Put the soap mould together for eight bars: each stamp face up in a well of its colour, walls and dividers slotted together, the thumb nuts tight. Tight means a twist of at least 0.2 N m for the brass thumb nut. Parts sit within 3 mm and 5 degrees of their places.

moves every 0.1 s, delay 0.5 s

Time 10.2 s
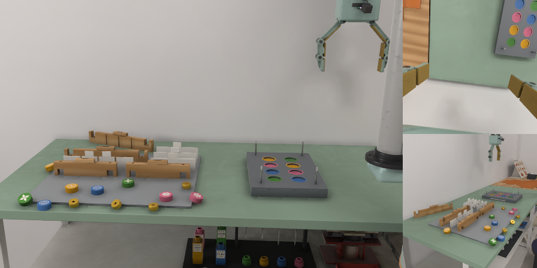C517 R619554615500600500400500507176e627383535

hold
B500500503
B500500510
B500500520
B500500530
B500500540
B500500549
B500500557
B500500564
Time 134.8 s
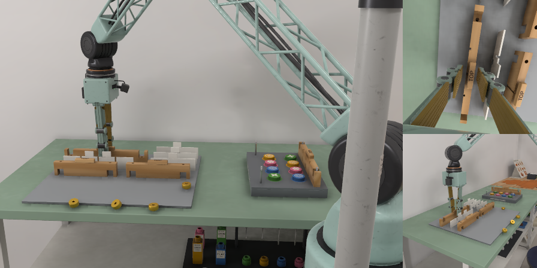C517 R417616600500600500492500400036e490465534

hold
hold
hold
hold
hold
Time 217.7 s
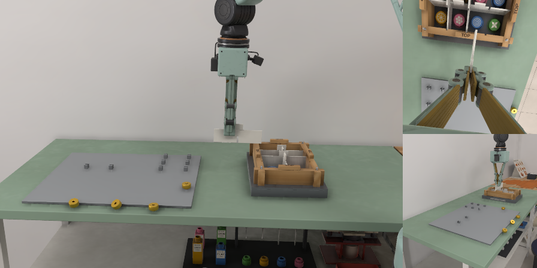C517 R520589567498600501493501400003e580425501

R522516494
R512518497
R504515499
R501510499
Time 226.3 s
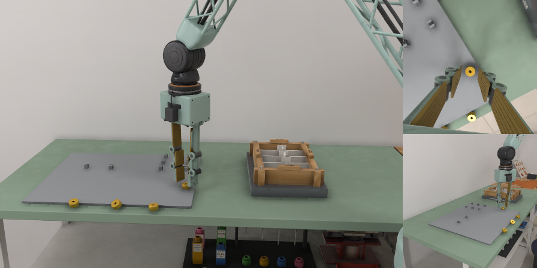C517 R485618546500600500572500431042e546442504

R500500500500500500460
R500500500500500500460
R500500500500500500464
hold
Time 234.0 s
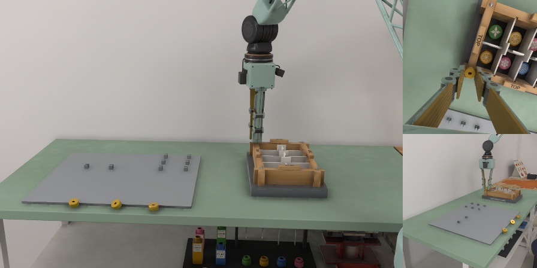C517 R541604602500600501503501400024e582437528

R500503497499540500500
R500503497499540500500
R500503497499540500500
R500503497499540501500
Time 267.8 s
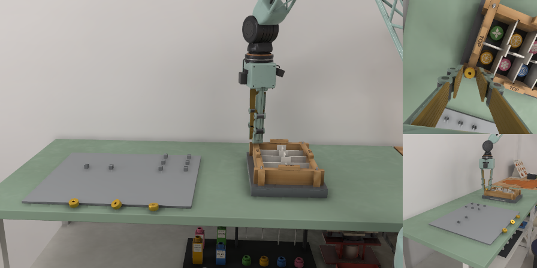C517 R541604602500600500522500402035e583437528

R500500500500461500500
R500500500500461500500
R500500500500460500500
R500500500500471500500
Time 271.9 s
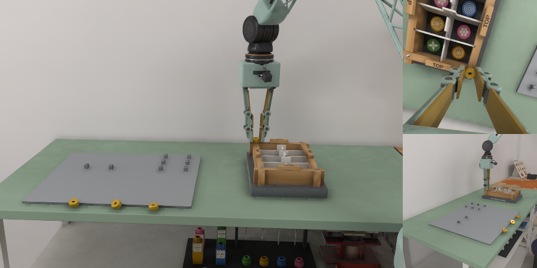C517 R541604602500600500400500492025e583437529

R500500500500527501500
R500500500500528501500
R500500500500527500500
R500500500500520500500
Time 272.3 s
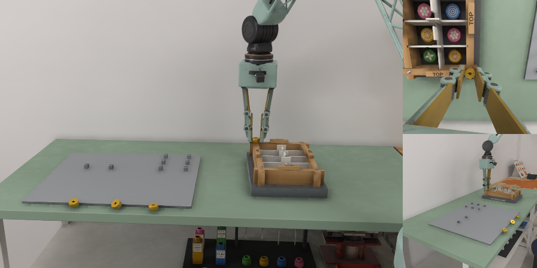C517 R541604602500600500403500525025e582437528

R500500500500512500500
R500500500500509500500
R500500500500509500500
R500500500500509500500
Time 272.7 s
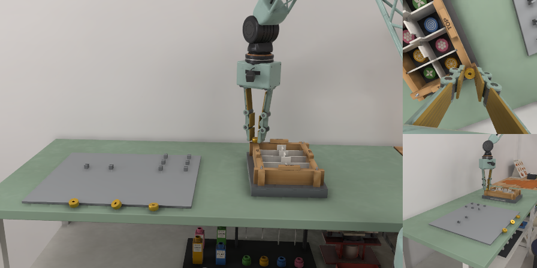C517 R541604602500600500422500562025e583437528

R500500500500511500500
R500500500500518500500
R500500500500523500500
R500500500500519500500
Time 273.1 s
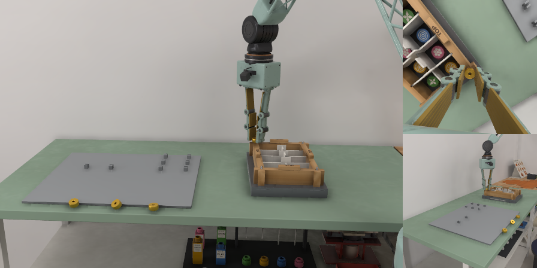C517 R541604602500600500435500576025e582437528

R500500500500513500500
R500500500500510500500
R500500500500509500500
R500500500500509500500
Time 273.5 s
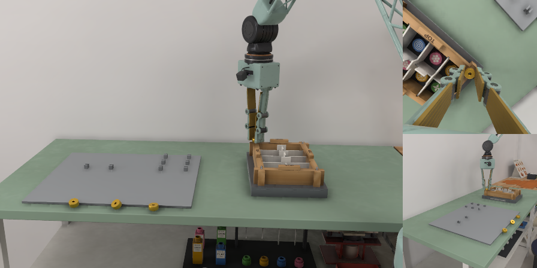C517 R541604602500600500454500589025e582437528

R500500500500510500500
R500500500500517500500
R500500500500522500500
R500500500500516500500
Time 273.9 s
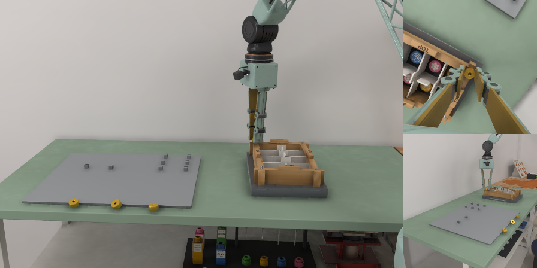C517 R541604602500600500472500596025e582437528

hold
hold
R500500499500511500500
R500500499500522500500
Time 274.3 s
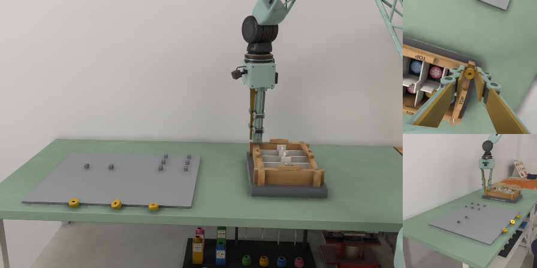C517 R541604602500600500493500600025e582437528

R500500499500525500500
R500500499500525500500
R500500499500525500500
R500500499499526500500
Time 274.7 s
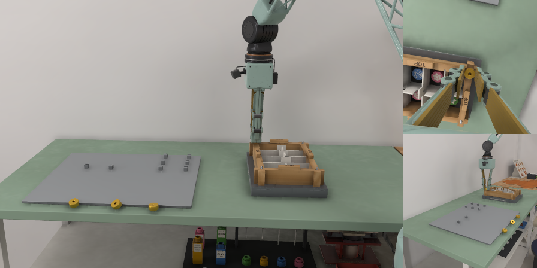C517 R541604602500600500505500600025e582437528

R500500499499526500500
R500500499500524500500
R500500499500515500500
hold
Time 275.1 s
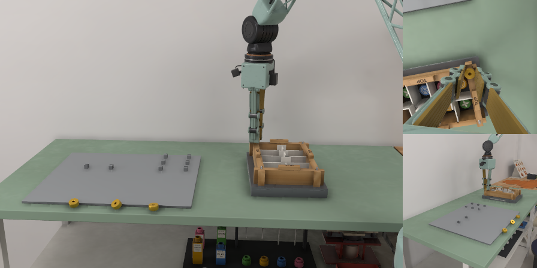C517 R541604602500600501541499591025e582437528

hold
R500500499500500500510
R500500499500500500509
hold
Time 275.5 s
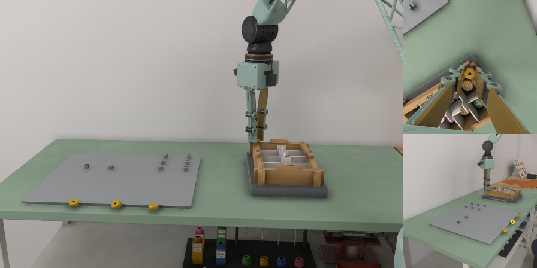C517 R541604602500600501571499571025e582437528

hold
R500500500500497500500
R500500500500483500500
R500500500500468500500
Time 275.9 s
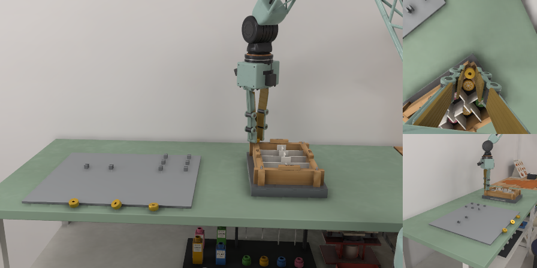C517 R541604602500600500572500569030e582437528

R500500500500461500500
R500500500500460500500
R500500500500461500500
R500500500500461500500
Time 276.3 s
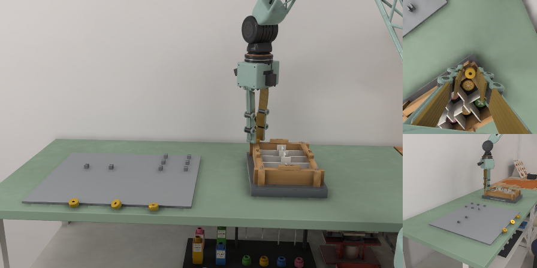C517 R541604602500600500568500573034e582437528

R499501500500461500500
R499501500500461500500
R500500500500461500500
R501500500500461500500
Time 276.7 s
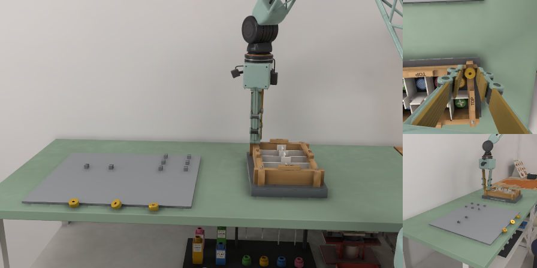C517 R541604602500600500516500599034e582437528

R500500500500461500500
R500500500499461500500
R500500500500461500500
R500501500500461500500
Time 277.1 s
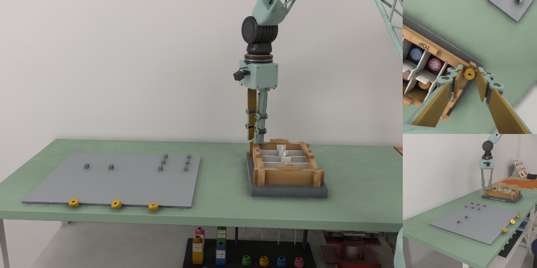C517 R541604602500600500458500591034e582437528

R499500499500464500500
R500500500500478500500
R500500500500492500500
hold
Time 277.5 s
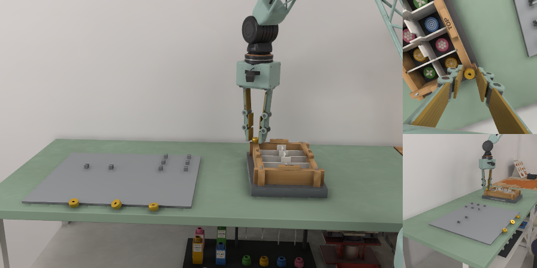C517 R541604602500600500414500550034e582437528

R500500500500501500466
hold
hold
hold
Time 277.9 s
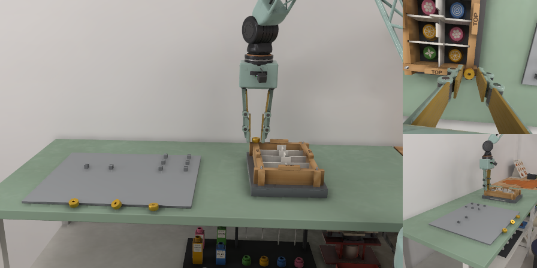C517 R541604602500600500400500510034e582437528

hold
hold
R499500500500512500500
R499500500500523500500
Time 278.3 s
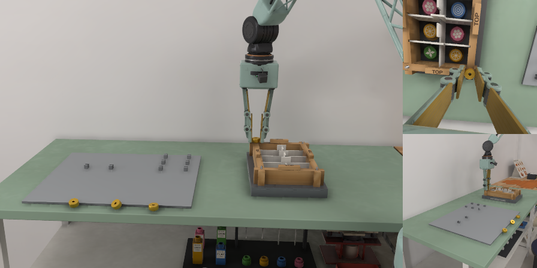C517 R541604602500600500400500510025e582437528

R499500500500527500500
R499500500500528500500
R499500500500528500500
R500500500500494500500
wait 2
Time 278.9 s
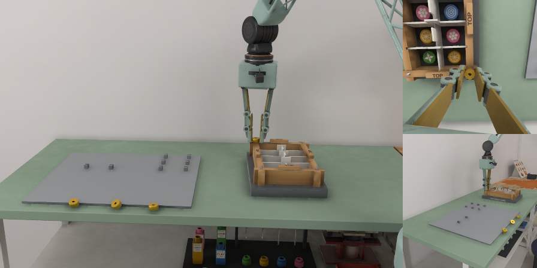C517 R541604602500600500404500527025e582437528

hold
hold
R500500500500512500500
R500500500500523500500
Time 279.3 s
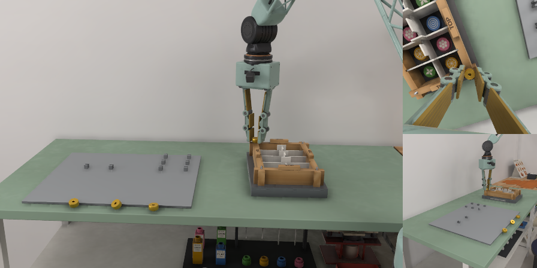C517 R541604602501600500412501547025e582437529

R500500500500527500500
R500500500500528500500
R500500500500528500500
R501500500500525500500
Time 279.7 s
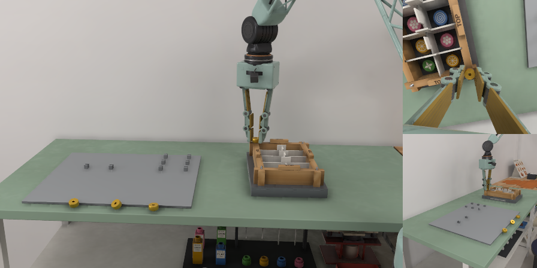C517 R541604602500600500410500543025e582437528

R501500500500516500500
hold
R500500499
hold
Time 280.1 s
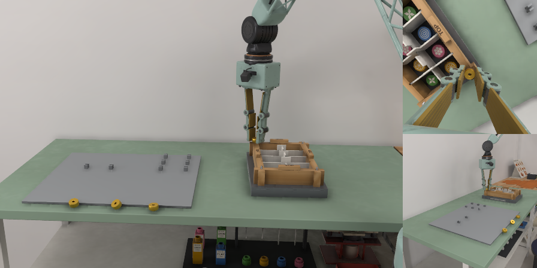C517 R541604602500600500435500576025e582437529

R500500499500500500510
R500500499500500500509
hold
hold
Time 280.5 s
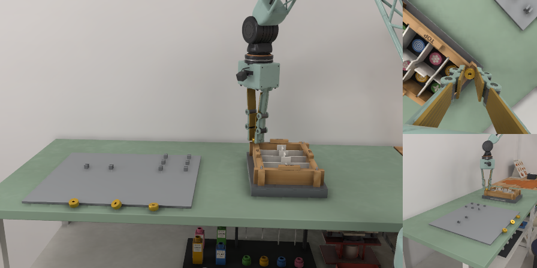C517 R541604602500600500450500587025e582437529

hold
hold
hold
hold
R500495500
